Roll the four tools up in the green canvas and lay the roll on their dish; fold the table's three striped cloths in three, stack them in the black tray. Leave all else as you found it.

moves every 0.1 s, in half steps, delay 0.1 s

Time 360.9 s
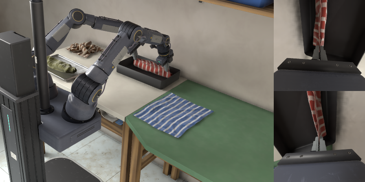C529 R560712703524593529558462572003e502630627 L513712738524592530442538428003e425639699

R480528476492500507500 L480528476491500506500
R480528478493500505500 L480528478493500505500
R483526479493500505500 L482526481495500504500
R486524480495500504500 L484526483495500504500
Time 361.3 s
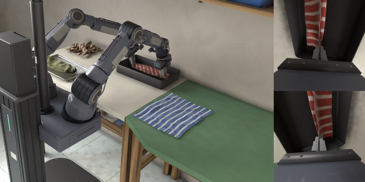C529 R556719698520595524560469574003e502630627 L509719733520595524440532427003e425639699

R488520486495500504500 L488522487495500504500
R492518490 L490518491497500503500
R495514493496500501500 L493512492497500503500
R496508495 L493508494
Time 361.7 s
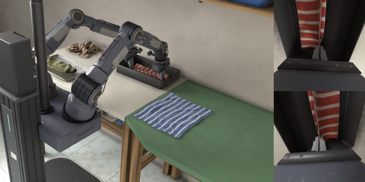C529 R554724696517596521561473575003e503630627 L507724731518596521439528426003e425640700

L497504497
hold
R499498498
hold
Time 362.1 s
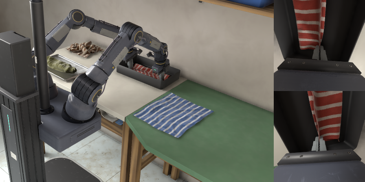C529 R554725695517597520561474575003e503631628 L507725730517596521439527425003e425641700

hold
R496498495500502500500 L494500496
R493498494 L493500492
R493498492 L493498492
R494498491500500500513 L493498494498500501513
R496498495
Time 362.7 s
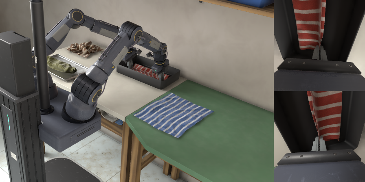C529 R553725694517597520561474574003e502630627 L506725729517596521439527425003e424640700

hold
hold
L499498496
hold
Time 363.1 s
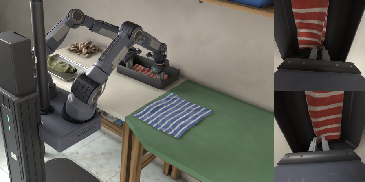C529 R553725694517597520561474574016e502629627 L505725729517597520439526425016e424640700

hold
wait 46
R497498499498500501500 L497498499499500503500
R497498497497500503500 L497498497497500503500
R493498492495500504500 L494498491495500504500
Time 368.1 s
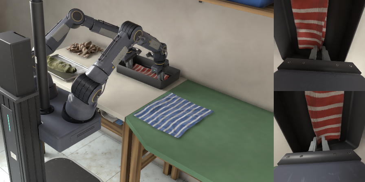C529 R552725694516597520562475575016e502629627 L505725729516597519439525425016e424640700

R490498485493500505500 L488498487493500505500
R487496484490500508500 L484498483492500507500
R487496484488500509500 L484496483490500508500
R486496486490500508500 L487494484490500508500
